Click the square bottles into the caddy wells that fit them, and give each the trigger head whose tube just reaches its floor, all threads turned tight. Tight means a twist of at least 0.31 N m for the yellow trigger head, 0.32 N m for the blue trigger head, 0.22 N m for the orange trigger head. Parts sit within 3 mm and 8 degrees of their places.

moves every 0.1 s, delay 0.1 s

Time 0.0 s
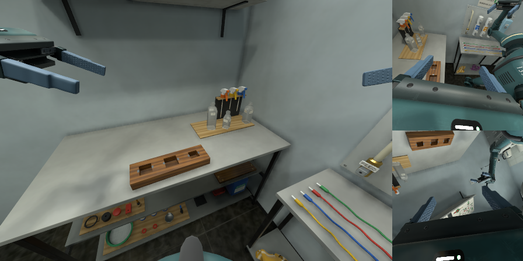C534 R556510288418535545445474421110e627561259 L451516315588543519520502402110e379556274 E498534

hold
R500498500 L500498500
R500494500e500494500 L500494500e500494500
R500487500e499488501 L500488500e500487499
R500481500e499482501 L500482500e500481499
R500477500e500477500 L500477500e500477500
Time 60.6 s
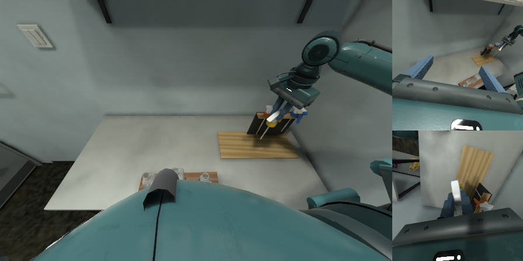C549 R571584331500600501449499586016e624538279 L389511290550543575583502444110e367559226 E489550

R458505476500450500500e489501519
R458504476500450500500e485500523
R457504476500450500500e481501526
R457505476500450500500e477501529
R457505475500449500500
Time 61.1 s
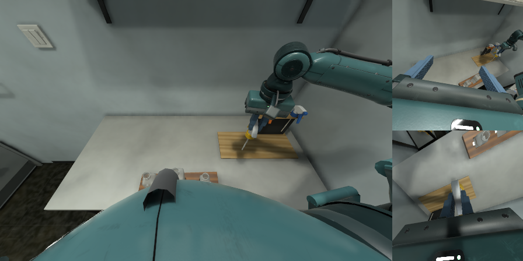C549 R548586319500600501401500511016e617539290 L389511290550543575583502444110e367559226 E489550

R457504475500449500500
R458504476500450500500
R458504476500450500500
R459504476500451500500
R461505478500454500500e457502525
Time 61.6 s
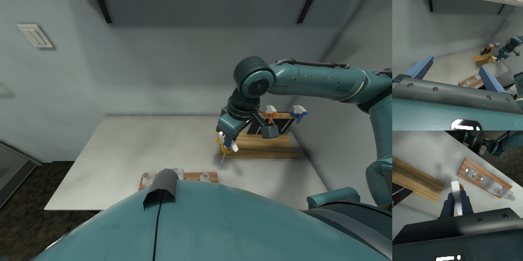C549 R525588306500600500432500427016e600540307 L389511290550543575583502444110e367559226 E489550

R466505481500460500500e461500520
R476508486500472500500
R487511492500484500500
R494508497500493501500
hold
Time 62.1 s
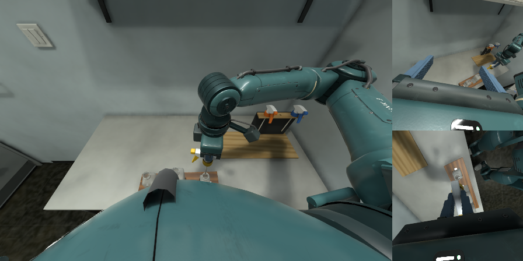C549 R510592298501600500487500401016e582542316 L389510290550543575583502444110e367559225 E489550

hold
hold
hold
R502511501500497500500
R503523502500494500500
R502531502500489500500
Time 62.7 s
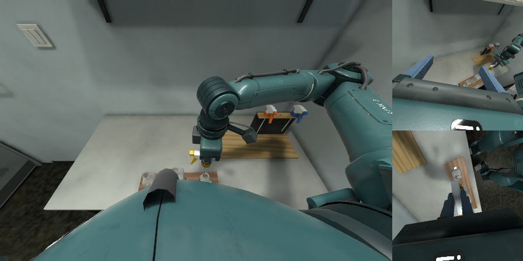C549 R510594297500600500491500400016e583543316 L389511290550543575583502444110e367559225 E489550

R501533501500486500500
R500528500500487500500
R500520500500490500500
R500511500
R500504500500498500500
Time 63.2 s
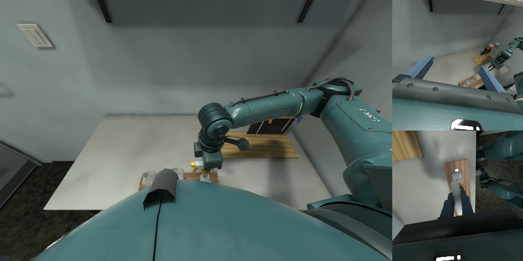C549 R510609298500600500511500401016e584551315 L389511290550543575583502444110e367559225 E489550

hold
hold
hold
R499510500
R499520500
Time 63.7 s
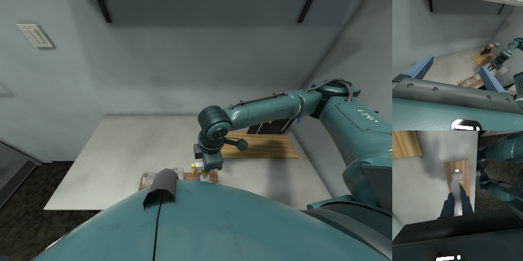C549 R510610298500600500513500401016e584551315 L389511290550543575583502444110e367559225 E489550

R500523500
R500520500
R500516500
R500512500
R500509500
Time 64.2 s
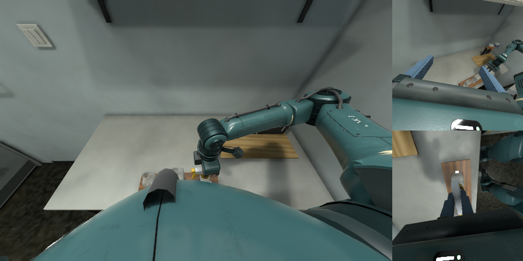C549 R510620298500600499513499401016e583557314 L389511290550543575583502444110e367559225 E489550

R500507500
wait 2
R501507500
hold
R501506500
R500503500
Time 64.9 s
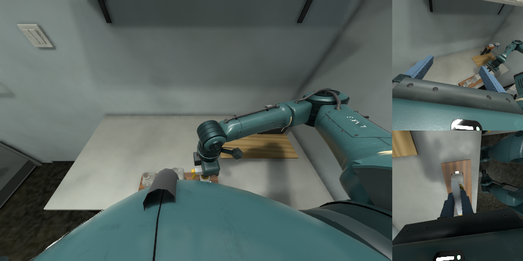C549 R510621298501600500513500401016e583557314 L389511290550543575583502444110e367559226 E489550

R501500500
hold
R502500500
R502501500
R501503500
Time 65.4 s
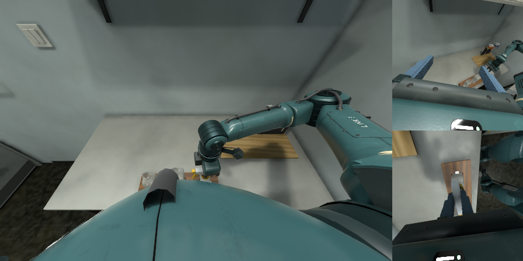C549 R511621298500600500513500401016e584557313 L389510290550543575583502444110e367559225 E489550

R500504500
R500504500
hold
hold
hold
R500502500
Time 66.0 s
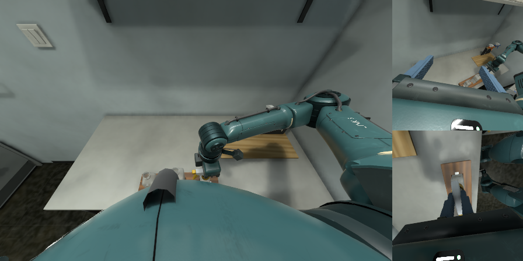C549 R511623298500600499513499401016e584558313 L389510290550543575583502444110e367559225 E489550

R500505500
R499506500
R500504500500504500500e499499500
R501504501500523501500
R500504501500544500500
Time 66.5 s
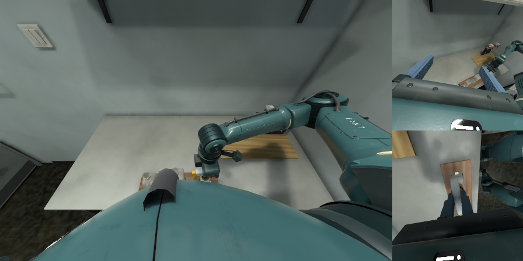C549 R511624298500600499508499400016e583559313 L389511290550543575583502444110e367559226 E489550

R500504501500556500500
R500504501500558501500
R500504501500557501500
R500504501500557500500
R500504502500557501500
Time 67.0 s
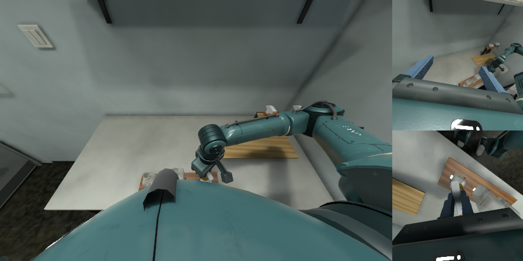C549 R511625298500600500421500438016e584565311 L389511290550543575583502444110e367560226 E489550

R500504502500558501500
R500504502500558501500
R500504502500558501500
R500504502500558501500
R500504502500558501500
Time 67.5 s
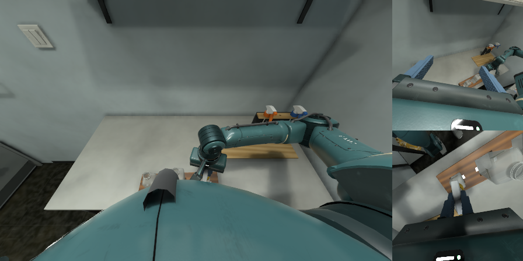C549 R510625298500600500407500536016e585572307 L389511290550543575583502444110e367559226 E489550

R501504503500557501500
R501504503500557501500
R501504503500558501500
R501504502500558501500
R502504502500558501500e502511491
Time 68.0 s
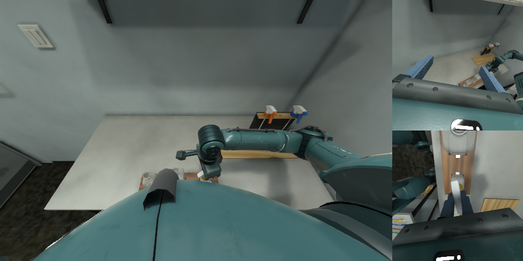C549 R510625298501600500483500599016e584581302 L389511290550543575583502444110e368559226 E489550

R502504502500558501500e503505494
R502504502500559501500e504500498
R502504502500558501500e504501498
R502503502500558501500e504501498
R502503502501558501500e504500498
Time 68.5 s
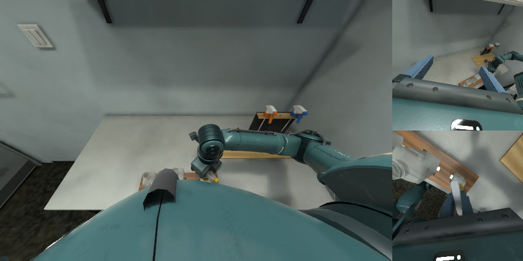C549 R510625298501600500576499565016e583583300 L389511290550543575583502444110e368559226 E489550

R502503501501558501500e504501497
R502503501500558501500e504499498
R502503501501557501500e503501497
R502503501501557501500e503500498
R501503501500558501500
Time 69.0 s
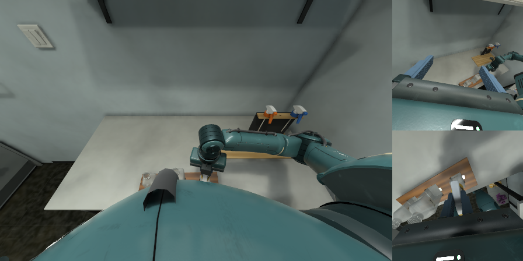C549 R511625298501600499594499467016e584584300 L389511290550543575583502444110e368559226 E489550

R501503501500558500500
R501503501501557500500e499516486
R501503501501554500500
R501503501500535500500
R501503501501514500500
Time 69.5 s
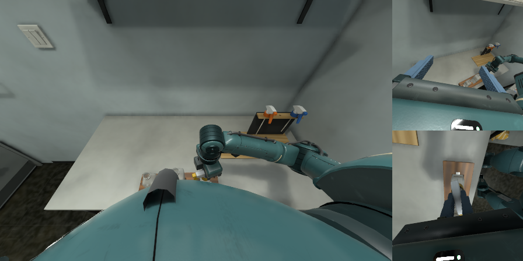C549 R511625298500600499525499403016e582590295 L389511290550543575583502444110e367560226 E489550

hold
hold
R500502501500500500520
R500499501501499500500
R499488500501490500500
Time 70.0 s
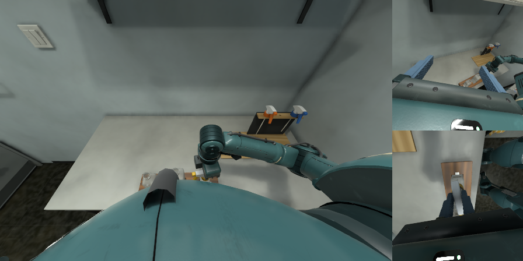C549 R511625298500600499520499402024e582591293 L389511290550543575583502444110e367560226 E489550

R499477499501479500500e497485517
R499478499500465500500e502470526
R499486500500455500500e505461529
R500494501500450500500e506459526
R500498500500448500500e504469518
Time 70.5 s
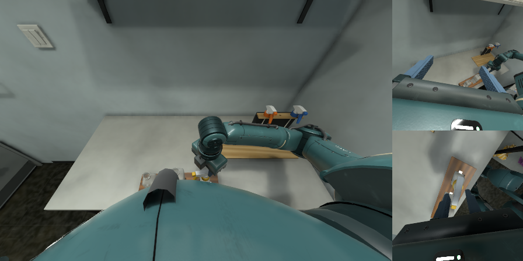C549 R510617298500600500570500428036e582580303 L389511290550543575583502444110e367559226 E489550

R500499500500448500500
R500500499500448500500
R500500500500448500500
R500500500500448500500e501486506
R500500500500447500500
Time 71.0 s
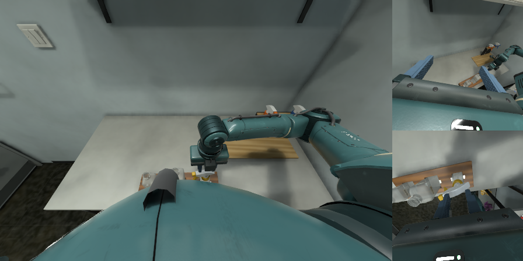C549 R510616298500600500599500515036e584569309 L389511290550543575583502444110e367559225 E489550

R500500500501447499500
R500500500501447500500
R500500500500447500500
R500500501500447500500
R500501500500448500500e499488504
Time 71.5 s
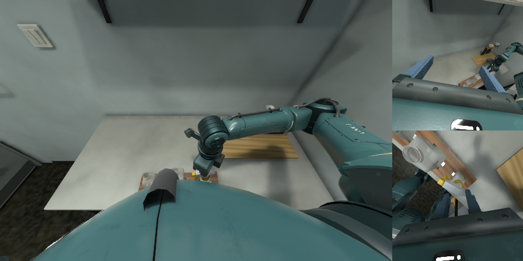C549 R510617298500600500543500590036e584563311 L389511290550543575583502444110e367559226 E489550

R500508500501453500500
R500515500501461500500e499503499
R500520500500477499500
R500519500500492500464
R500512500
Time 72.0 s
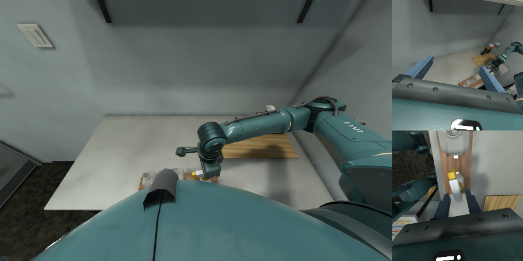C549 R510623298500600500479500598036e584562312 L389511290550543575583502444110e367559226 E489550

hold
hold
hold
hold
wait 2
R500500501500523500500
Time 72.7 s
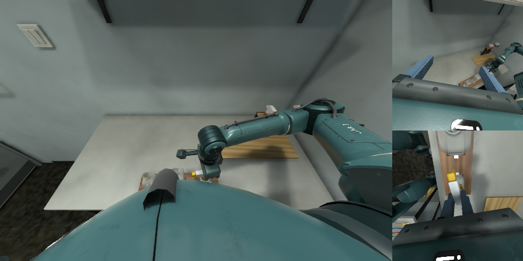C549 R510625298500600500479500598016e584563311 L389511290550543575583502444110e367559226 E489550

R500500501500546500500
R500500501500556500500
R500500501499557500500
R500500501499557500500
R500500500499557500500
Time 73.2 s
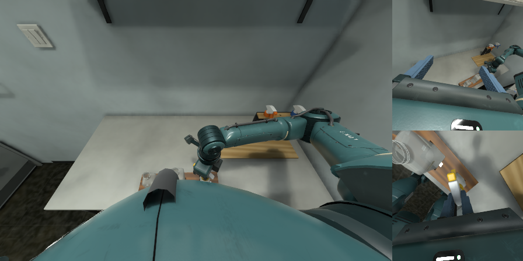C549 R510625298500600500559499581016e584569309 L389511290550543575583502444110e367559226 E489550

R501500500500557501500e502512492
R501500500500557501500
R500500500499557501500
R500500500499557501500
R500500500499557501500
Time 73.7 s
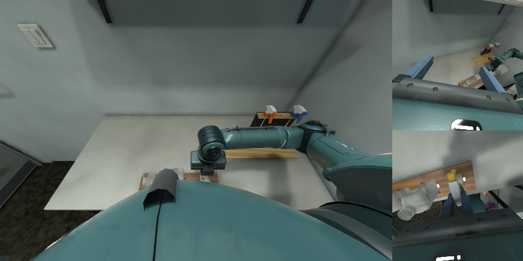C549 R510625298501600500599499489016e584577304 L389511290550543575583502444110e367559226 E489550

R500500500500556501500e501513490
R500500500500551502500
R500500500500543502500
R500500500500534501500
R500500500500526501500
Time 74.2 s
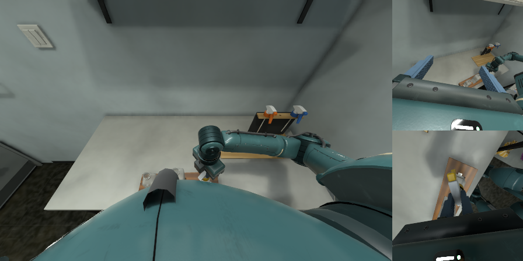C549 R511626298501600500553499415016e583585299 L389511290550543575583502444110e368560226 E489550

R500500500500520501500
R500500500500516501500
R500500500500512502500
R500500500500508501500
hold
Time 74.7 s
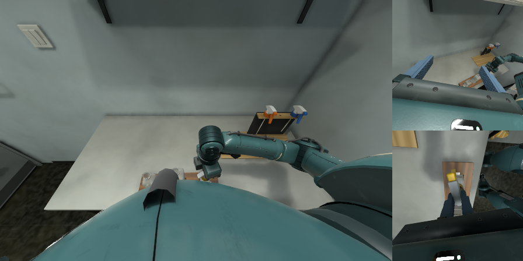C549 R511626298501600500527499404016e583588296 L389511290550543575583502444110e368560226 E489550

hold
R500500500500502501520
hold
hold
hold
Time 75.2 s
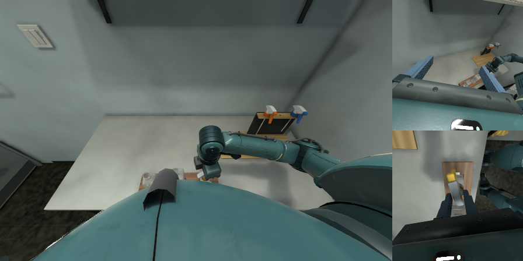C549 R510626298501600500524500403031e583588296 L389511290550543575583502444110e367560226 E489550

R500498500500499500500
R502487501500493500500
R505475503500486500500e503485512
R516470510500481500500e515475513
R528472517500480500500e531463511
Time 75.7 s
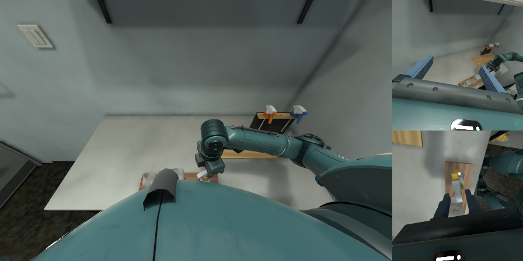C549 R512619299500600500537500407036e583586298 L389511290550543575583502444110e367560226 E489550

R539480523500483500500e543462501
R545487527500486500500
R547491529500487500500
R547491529500487500503
R546491528500487500500
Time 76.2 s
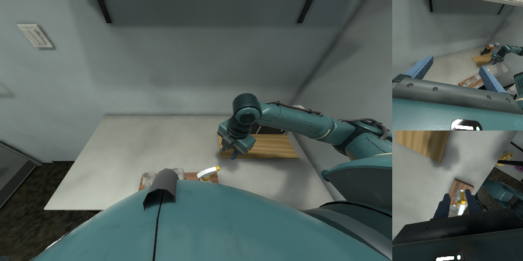C549 R534610312500600500562500422036e604568296 L389511290550543575583502444110e367559226 E489550

R546491528500488500500
R546491529501488500500
R546491529501487499500
R546492528500487499500
R546492528500487500500
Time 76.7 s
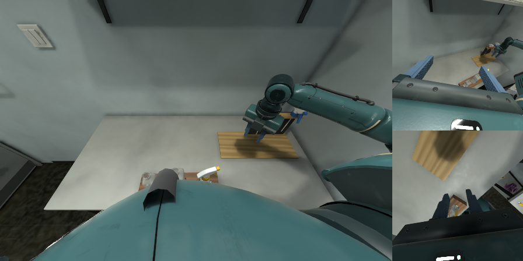C549 R559605326500600500579500438039e619556284 L389511290550543575583502444110e367559226 E489550

R547491528501487500500
R547491528501487499500
R546491528500488499500
R545491528500488499500
R546491528501487500500
